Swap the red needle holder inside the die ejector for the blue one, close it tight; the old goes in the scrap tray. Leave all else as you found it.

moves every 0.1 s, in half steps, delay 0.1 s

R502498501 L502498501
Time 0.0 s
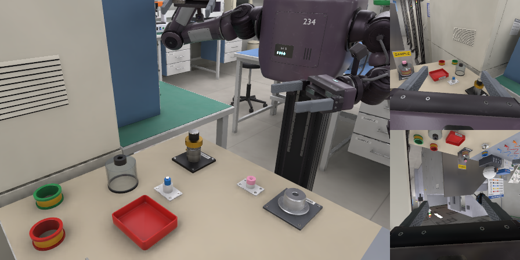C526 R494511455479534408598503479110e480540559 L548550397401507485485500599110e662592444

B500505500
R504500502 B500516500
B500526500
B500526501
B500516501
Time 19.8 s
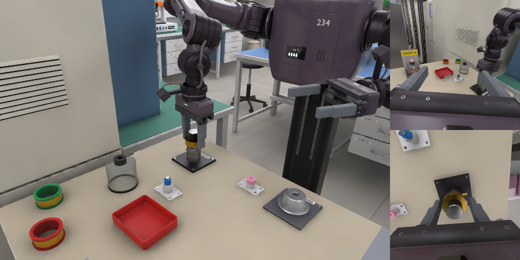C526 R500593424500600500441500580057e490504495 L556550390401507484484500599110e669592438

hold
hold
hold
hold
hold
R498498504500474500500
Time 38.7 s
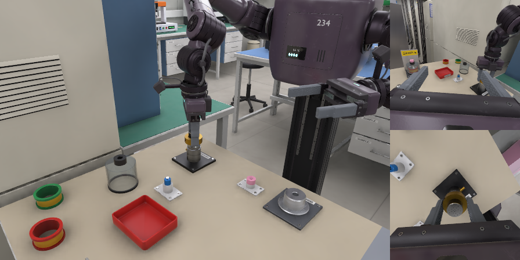C526 R500591424501600500487500599047e497490493 L556550390401507485484500599110e669592437

R501498503500500500510
R501498503500500500508
hold
hold
R501498503
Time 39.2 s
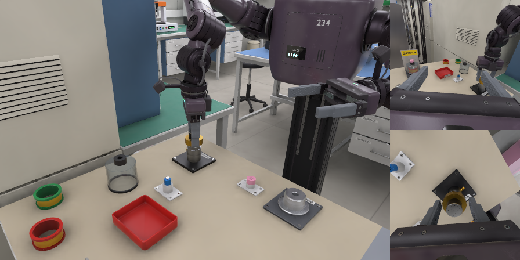C526 R500591424501600500487500599056e497490493 L556550390401507484484500599110e669592437

R501490503
R499484502
R499484502
R499486502
R501490503
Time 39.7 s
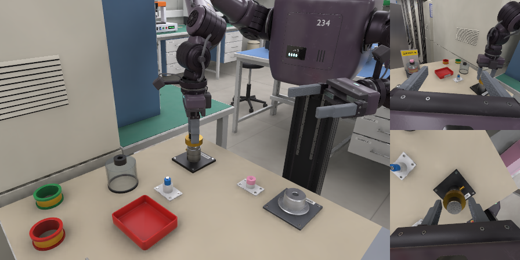C526 R500588424500600500487500599055e497489494 L556550390401507484484500599110e669592437

hold
hold
hold
R501500503500500500460
hold
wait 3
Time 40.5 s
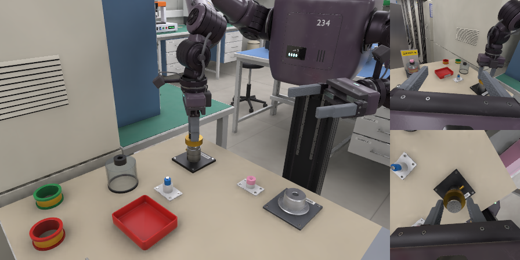C526 R500588424501600500487500599033e497489494 L556550390401507484484500599110e669592437

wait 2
R501498503
R501496503
R501490503
R501486503
hold
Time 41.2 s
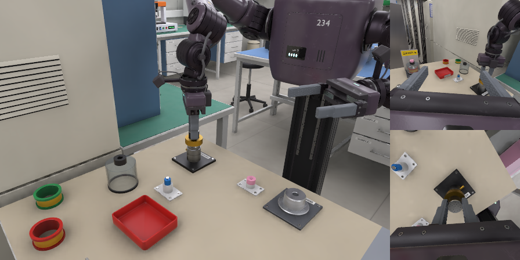C526 R500586424501600500487500599028e497488495 L556550390401507484484500599110e669592437

R499494502
R499494502
R501492503
R501490503
R501484503
